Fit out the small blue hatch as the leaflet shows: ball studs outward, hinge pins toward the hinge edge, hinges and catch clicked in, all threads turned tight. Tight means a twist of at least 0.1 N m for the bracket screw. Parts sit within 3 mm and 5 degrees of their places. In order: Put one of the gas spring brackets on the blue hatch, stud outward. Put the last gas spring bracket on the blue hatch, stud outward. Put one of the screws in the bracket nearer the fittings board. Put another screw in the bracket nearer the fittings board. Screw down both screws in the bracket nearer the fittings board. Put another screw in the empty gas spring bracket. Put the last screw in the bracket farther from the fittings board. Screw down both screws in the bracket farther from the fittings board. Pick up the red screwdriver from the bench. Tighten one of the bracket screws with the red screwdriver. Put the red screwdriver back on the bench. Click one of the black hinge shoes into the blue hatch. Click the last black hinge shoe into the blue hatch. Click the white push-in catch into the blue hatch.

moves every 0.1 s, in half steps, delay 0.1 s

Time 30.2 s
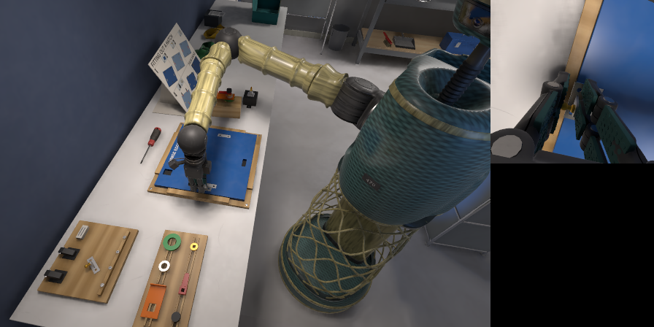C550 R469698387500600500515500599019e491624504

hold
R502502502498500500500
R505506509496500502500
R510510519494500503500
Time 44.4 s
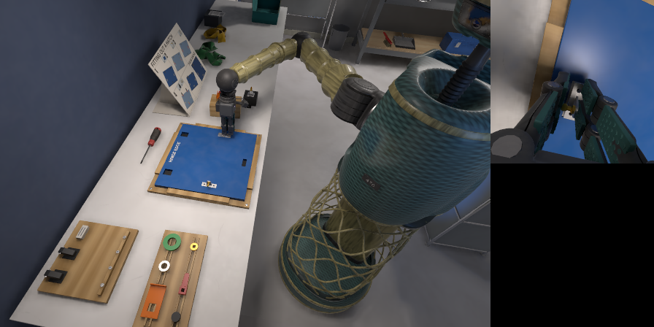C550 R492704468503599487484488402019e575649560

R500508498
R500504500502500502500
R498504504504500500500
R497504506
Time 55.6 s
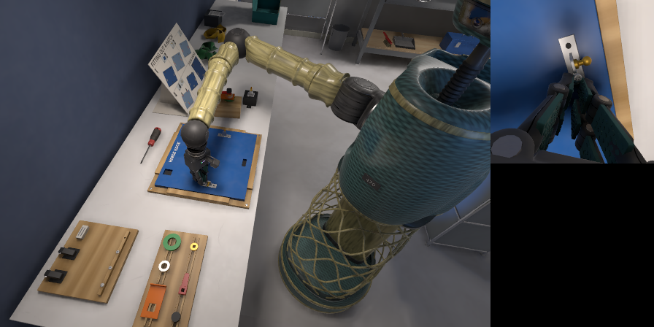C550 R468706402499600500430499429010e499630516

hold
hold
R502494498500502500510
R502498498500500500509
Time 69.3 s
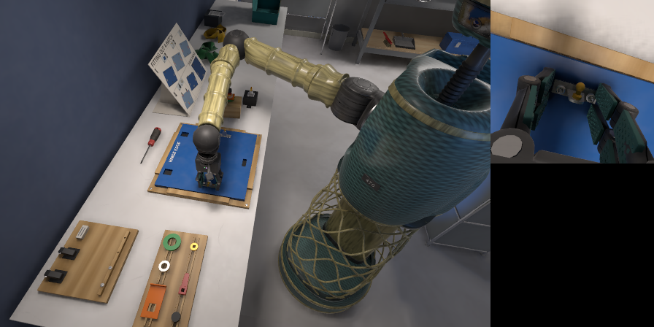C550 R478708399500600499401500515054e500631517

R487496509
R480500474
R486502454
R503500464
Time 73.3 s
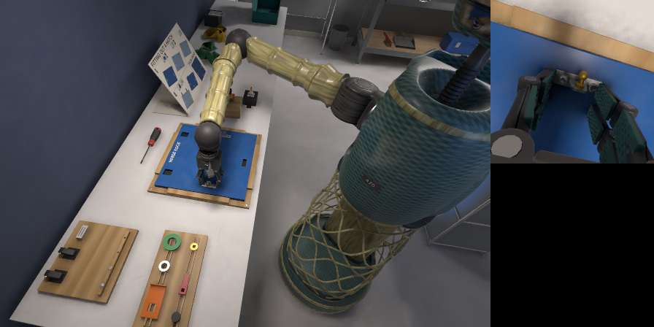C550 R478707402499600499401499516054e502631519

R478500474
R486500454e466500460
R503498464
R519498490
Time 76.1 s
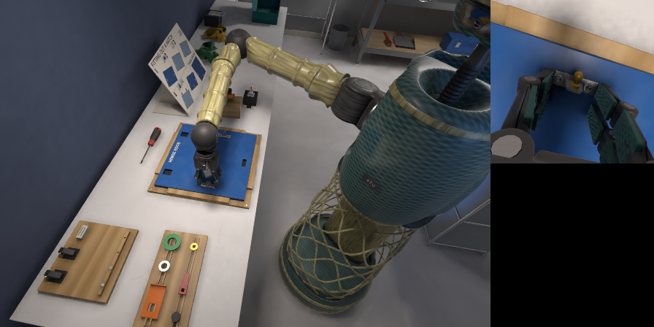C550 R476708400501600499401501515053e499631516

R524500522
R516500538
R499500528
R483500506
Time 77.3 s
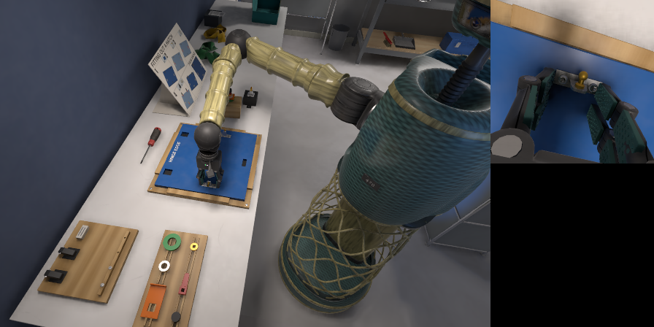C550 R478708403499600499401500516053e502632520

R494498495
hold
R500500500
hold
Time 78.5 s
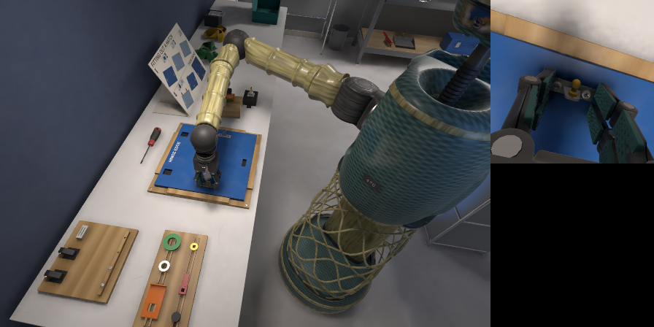C550 R476708398500600500401501515053e498631515

R515500536
R500498524
R486498503
R480500478
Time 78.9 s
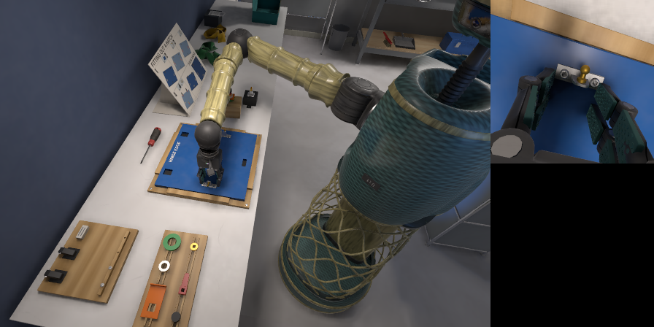C550 R477708403500600499401500515053e502631519

R489500465e473502469
R505498474
R520500496
R522500520
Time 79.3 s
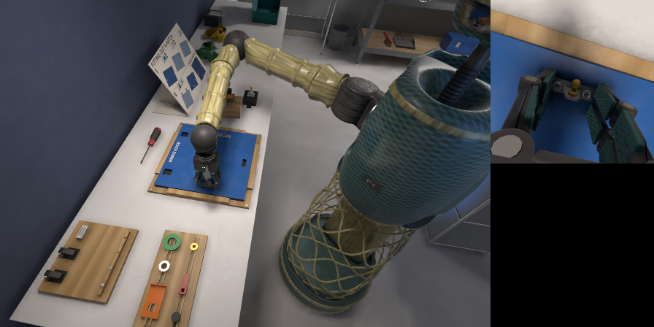C550 R476708398500600500401501515053e499631515

R515500536
R499498526
R486498503
R480500478
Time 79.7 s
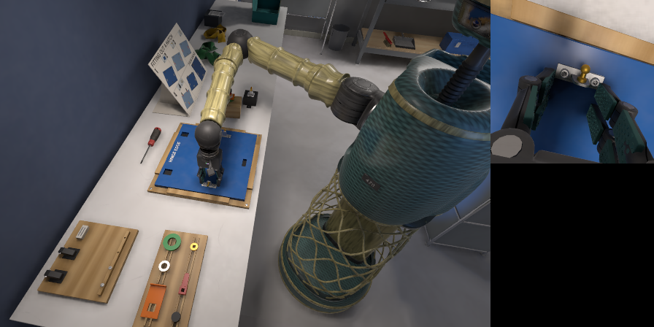C550 R478708403500600499401500516053e502632520

R488500463
R505498474
R520500496
R524500520
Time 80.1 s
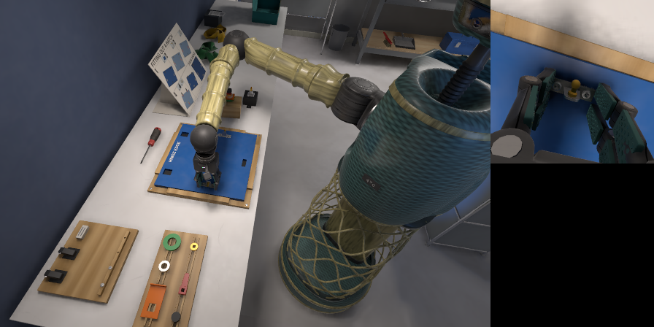C550 R477708398500600500401500515053e499631516

R515500536
R499498526
R485498505
R480500478
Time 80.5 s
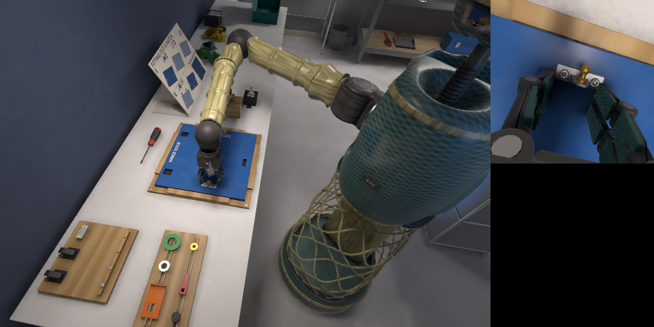C550 R478708403500600499401500515053e502632520

R488500463
R498500476
R507500495
R508498503
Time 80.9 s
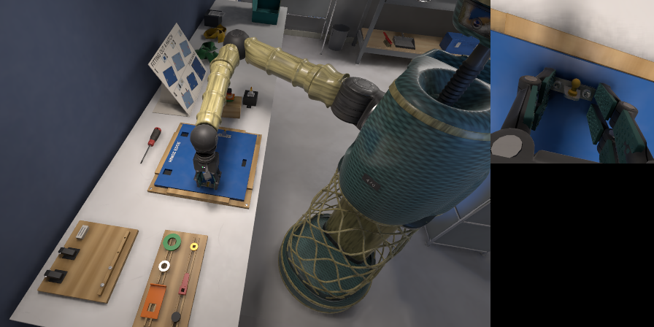C550 R476708399500600500401500515053e499631516

hold
R502500498
hold
hold
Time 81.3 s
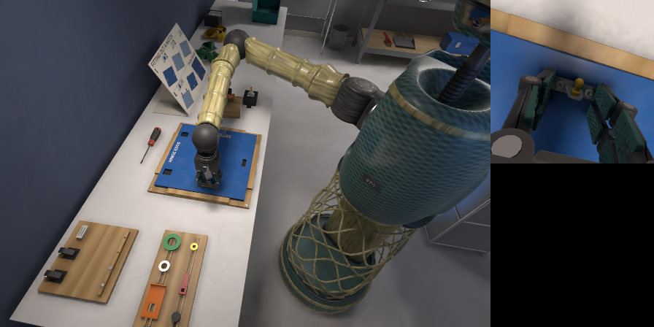C550 R477708399500600499401500515053e499631516

hold
R502500498
R504500500
R505498515
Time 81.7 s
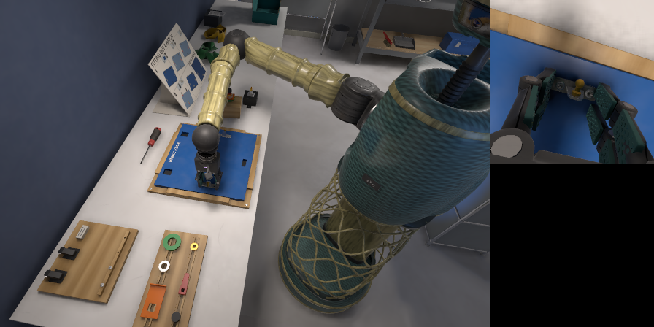C550 R477708399500600499401500516053e499631516

R505498527
R498500522
R487500505
R484500480
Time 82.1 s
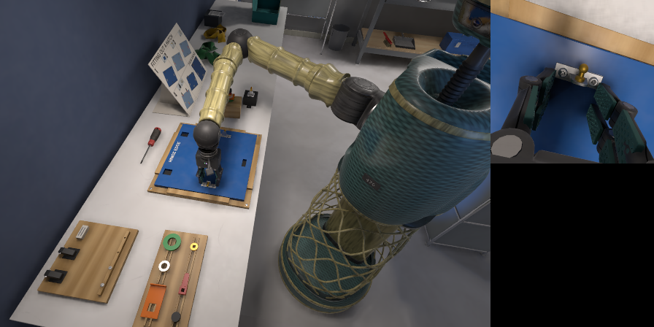C550 R477708403500600499401500515053e502631519

R489498465
R499498472
R509500493
R513500515
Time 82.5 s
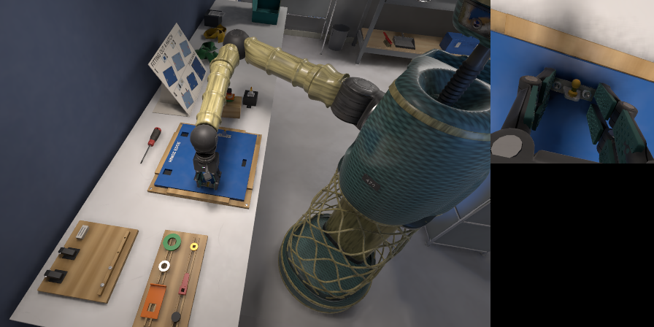C550 R476708399500600500401501515053e499630515

R511500529
R498500524
R485498507
R484500480
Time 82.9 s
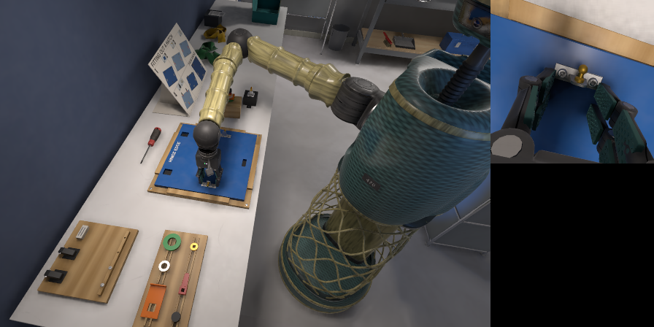C550 R477708403500600499401500515053e502631519

R490498463e473500469
R499498472
R509500493
R513498515
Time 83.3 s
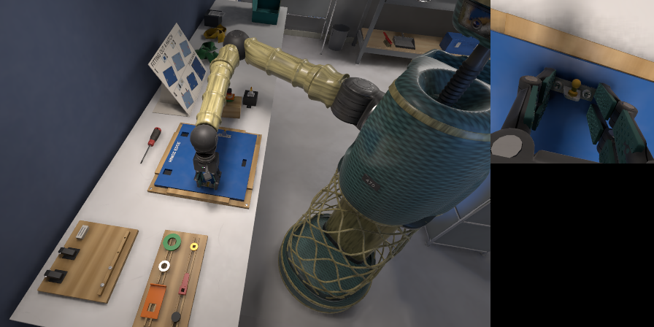C550 R476708399501600500401501515053e499631515

R511500529
R498500522
R485500505
R486500481
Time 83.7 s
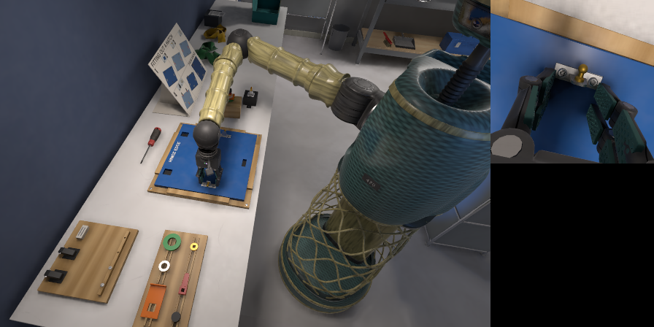C550 R477708403500600499401500515053e502632519

R489498465
R497498472
R505500490
R508500501
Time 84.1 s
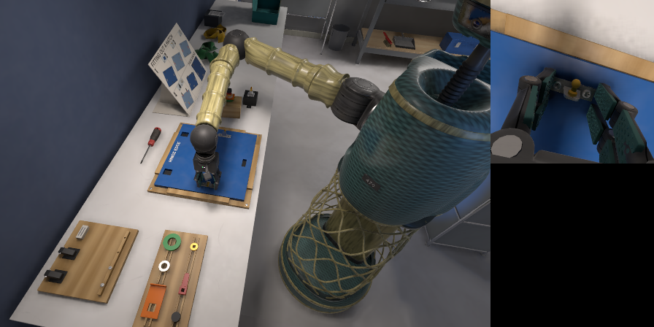C550 R476708399500600500401500515053e499631515

hold
hold
hold
hold
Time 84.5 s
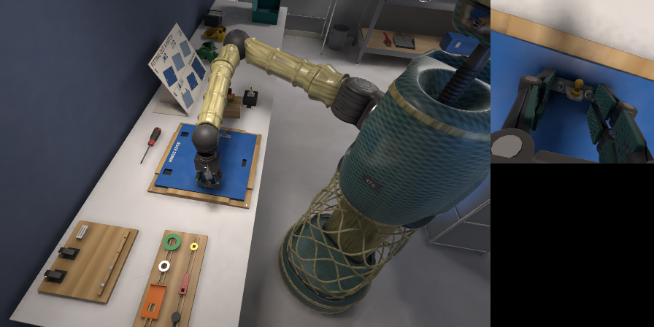C550 R477708399500600499401500515053e499631516

R502488500
R502472500
R502448500
R500428498500502500483
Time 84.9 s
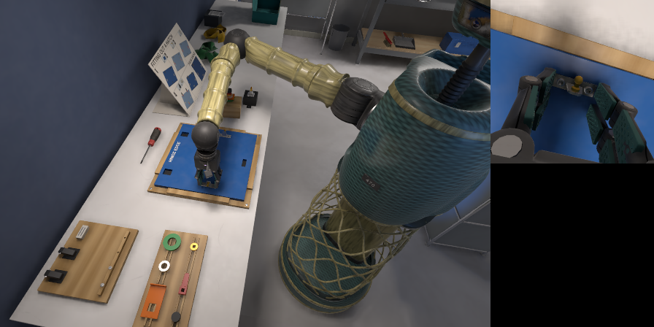C550 R477704399500600499401500516053e499630516

R493426489500506500500
R482438476502512500500e482486478
R464460452502524498500e462490452
R447480428500536498500e449484429
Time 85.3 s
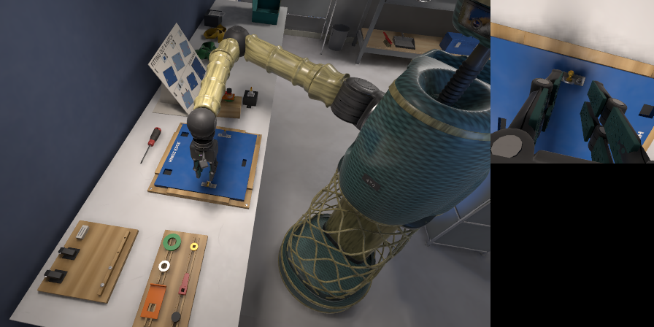C550 R474689395500600499403500523036e498627515

R434494411500546500500e442482414
R427498402500552502500
R426498398500554500500
R424498398500554500500e450486395
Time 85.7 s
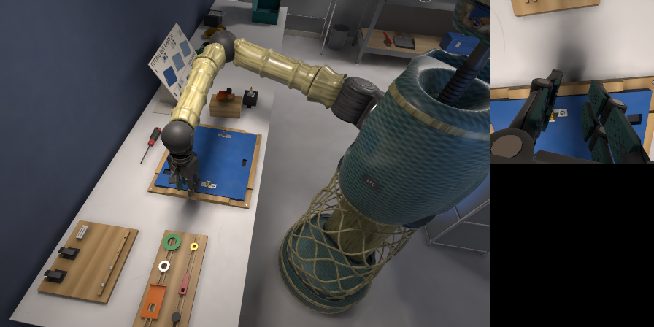C550 R459688376501600500417501555036e486624496

R423500400500554502500e456488393
R423500400500556502500e462490394
R424498398498556502500e466494390
R426500398500554502500e472498391
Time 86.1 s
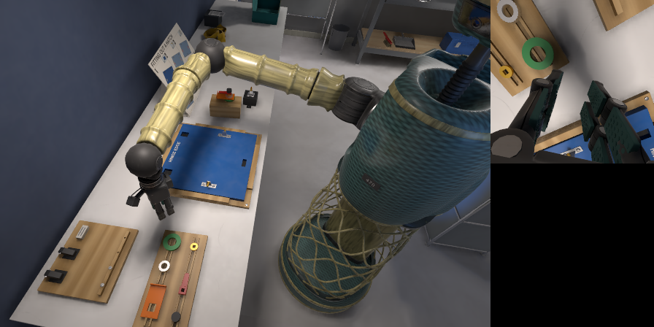C550 R442688354501600500446501584036e476621472

R425500400500554504500e477496385
R425500400500554504500e483496384
R425500402500554502500e488500378
R427506404498552502500e494504381
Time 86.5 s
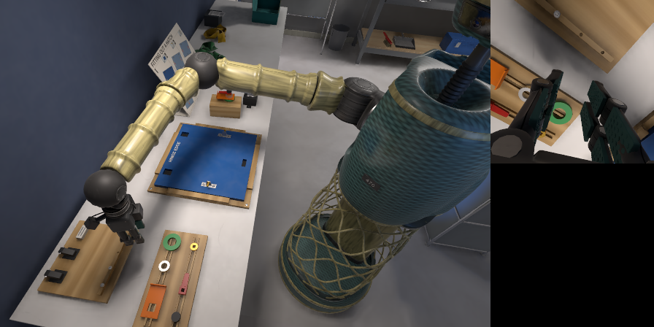C550 R424688330502600500489500599036e470620440

R439524422498542504500e498518401
R455542443500532504500
R475546469500518502500
R487536487500508502500
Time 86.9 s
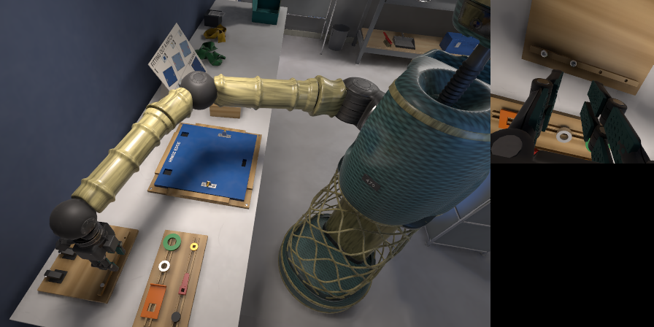C550 R414695317501600500513500599036e471624422

R496522498
hold
hold
hold
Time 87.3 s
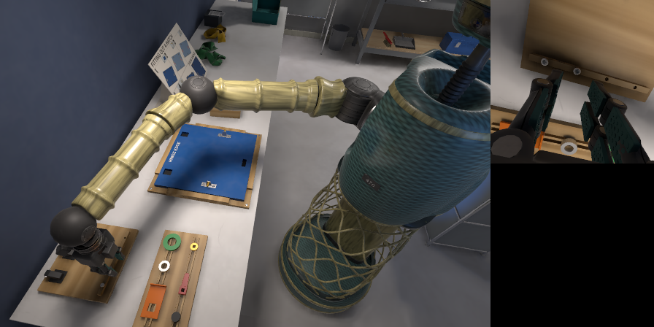C550 R413698316501600500515500599036e470625421

R502526502500500502487
R502552502e500524504
R502550502e498528500
R500532500
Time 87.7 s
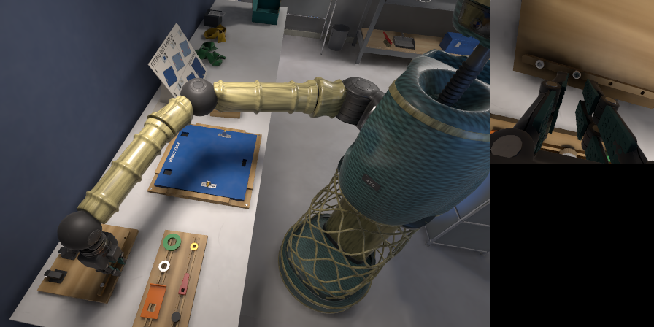C550 R413705317500600500515500599023e470628421

R502516500
hold
hold
R500498498498500500477
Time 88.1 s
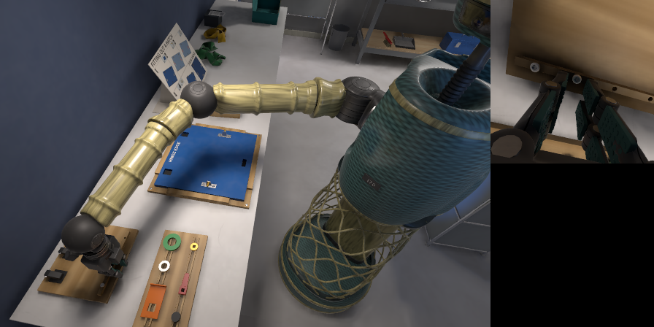C550 R413708317500600500515500599023e470630421

hold
hold
hold
hold
hold
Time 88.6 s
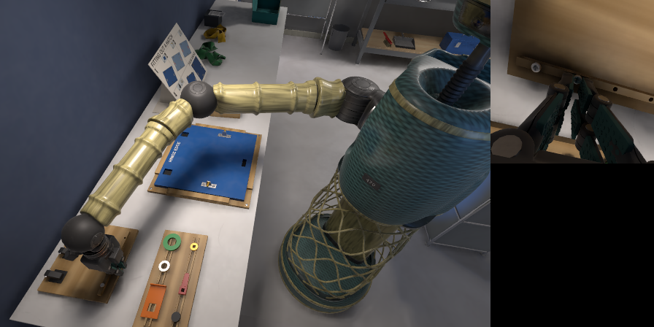C550 R413708317500600499515501599010e470630421

R502488500
R502472500
R502446500e500480504
R502428502e501470508
R505424509e501468514
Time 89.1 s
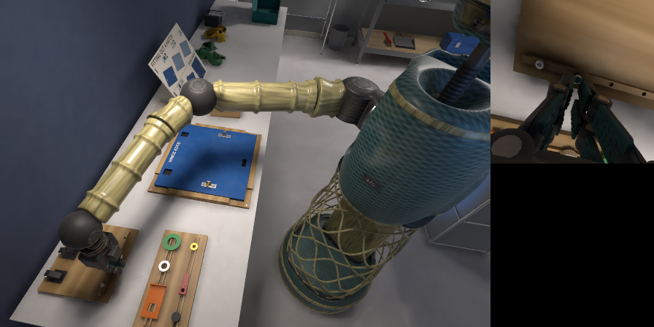C550 R413702317500600499514501599010e470627422

R512432519502498500500
R530454543502496500500
R546476567500496498500e500484586
R558492590500494498500e503494611
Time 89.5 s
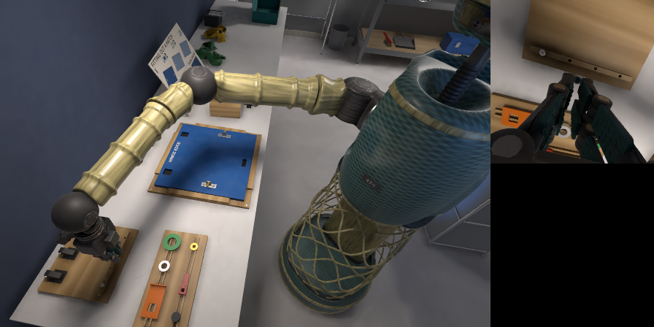C550 R416688322499600500513500599010e470620429

R564498603500494498500e508500621
R568500605500494498500e516502626
R570500605500492498500e522500623
R570500605502492498500e527500615
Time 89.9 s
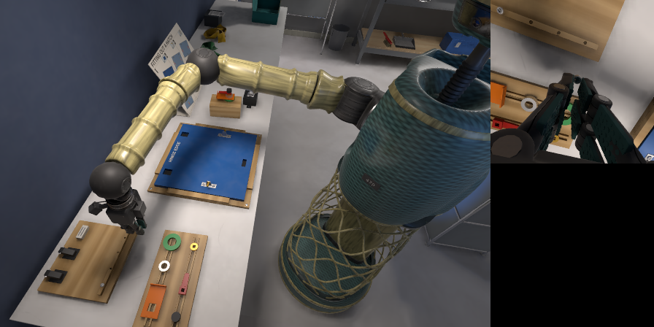C550 R430687343499600499509501600010e472619456

R570502605502494498500e531508612
R570502605502494496500e537512612
R570502605502492496500e543510611
R570500605500492498500e550514609
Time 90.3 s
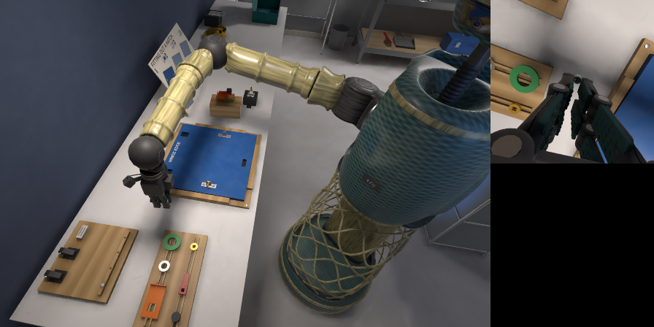C550 R447687368499600499503501600010e482621487

R570500605500494498500e556516608
R572500605502494498500e562520609
R570502605502492498500e566528603
R568502605502492498500
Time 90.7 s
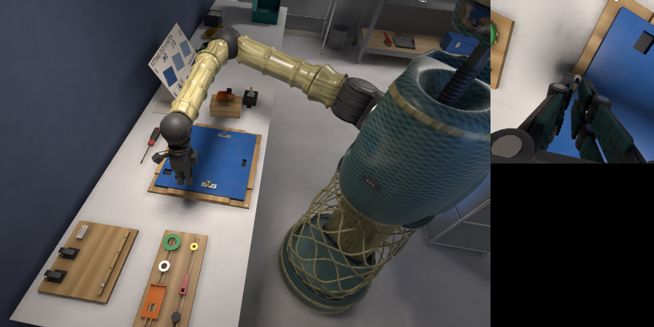C550 R460687389499600499498501600010e491624505

R570502605502494498500
R570502605502494498500
R570500605500492498500
R570500605500492498500
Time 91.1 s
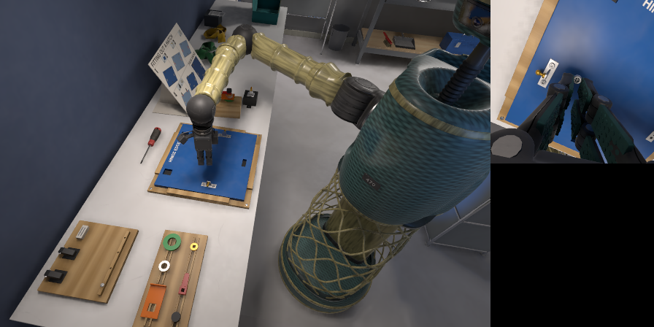C550 R477687414499600499492501600010e515632532

R570502605502494498500
R570502605502494498500
R565506599502494500500
R554524584502494500500
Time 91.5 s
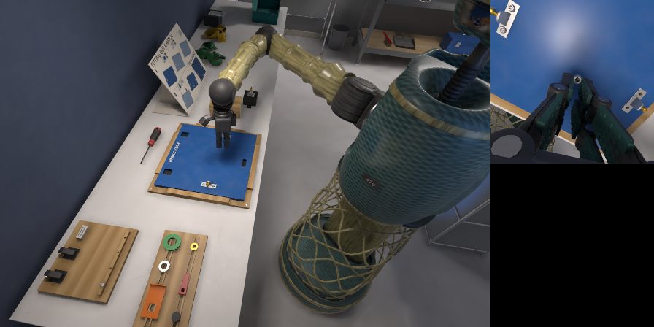C550 R492688437500600499487501599010e542642550

R542542562502496498500
R523546534
R509538513
R502522502500498500500
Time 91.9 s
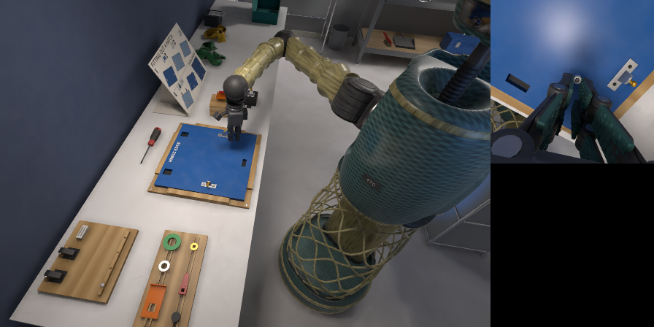C550 R499695448500600499485501599010e554645555

R502506502
R502498500500500500500
hold
hold
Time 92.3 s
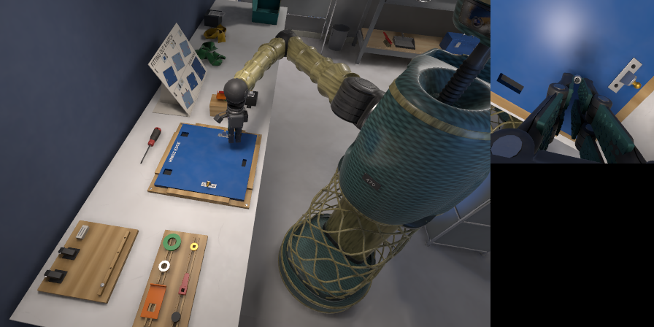C550 R499698449500600499484501599010e555645555

R499502506
R501504514
R499506528
R496510540
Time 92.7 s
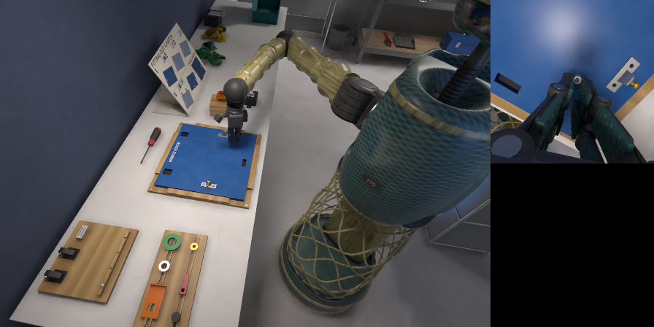C550 R499698450500600499484501599010e557646556

R497512548
R497514552
R498514546
R498516536
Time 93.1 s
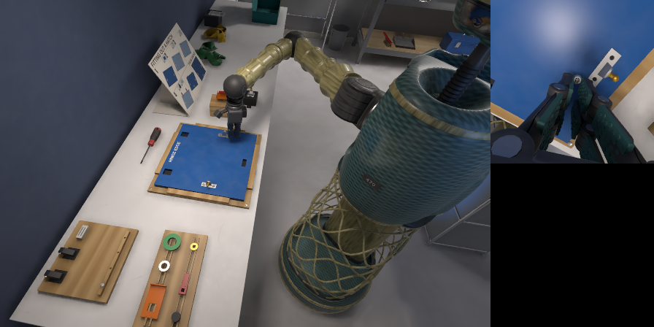C550 R498701460500600499484501599010e567648559

R498518520
R499518508
R502514502
R502508500
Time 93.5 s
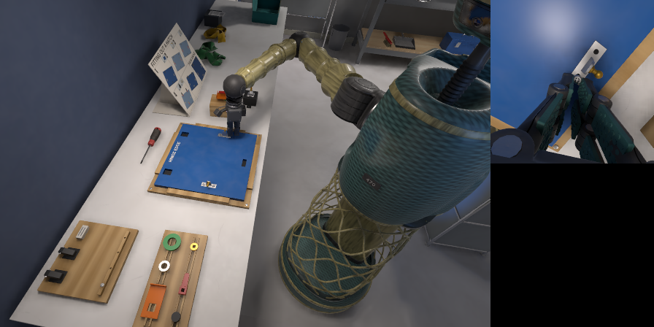C550 R498705465500600499484501599010e572648560

R500506498
R500506498500504500500
R501504494500528500500
R501504488500554500500
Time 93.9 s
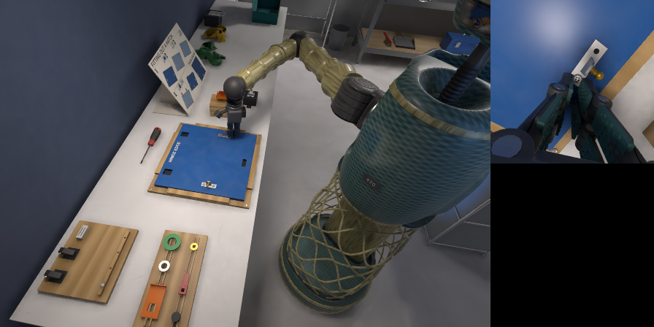C550 R498706466500600499485501599010e573648560

R497504486500576500500
R496504483500590498500
R492504483498598498500
R491504485498592500500
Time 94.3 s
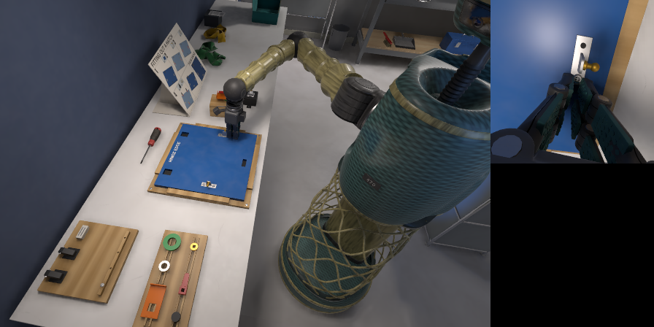C550 R498706463500600500537500593010e569648559

R495498491498556500500
R498494498498522500500
hold
hold
